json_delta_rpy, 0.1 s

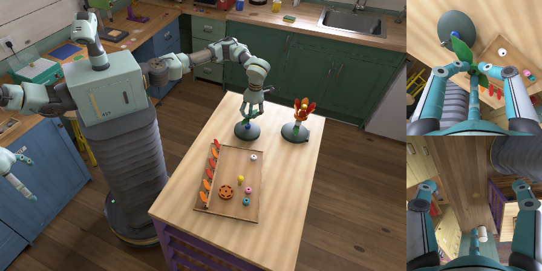R 377 -352 347, 0 0 -100, 0 100 0, 142, tips 0 -82 147, 71 41 147, -71 41 147. L 308 552 194, 1 0 -100, 91 42 1, 20, tips 0 17 146, 15 -9 145, -16 -9 145. Base. Camera 995 -51 991, -61 32 -73, 46 89 0

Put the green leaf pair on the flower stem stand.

{"left": {"position": {"x": -10.4, "y": 8.9, "z": -0.9}, "rotation": {"roll": 0.0, "pitch": 0.0, "yaw": 2.4}, "grip": 0.03}}
